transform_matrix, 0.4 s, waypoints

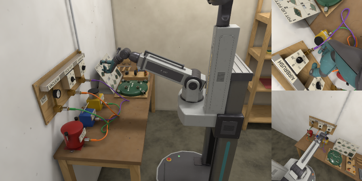R 712 -73 378, 99 14 -3, 1 -28 -96, 20, tips 17 21 105, 17 75 105, 6 36 87, -8 31 78, -18 32 70. Base. Camera 216 1264 925, 16 -86 -48, -99 -15 -6
matrix: 0.146 0.011 0.989 0.712 -0.949 -0.282 0.143 -0.073 0.280 -0.959 -0.031 0.378; gripper: 0.020; thumb: 0.017 0.021 0.105; index: 0.017 0.075 0.105; middle: 0.006 0.036 0.087; ring: -0.008 0.031 0.078; little: -0.018 0.032 0.070
base: 0.000 0.000 0.000

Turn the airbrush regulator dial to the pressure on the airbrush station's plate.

done
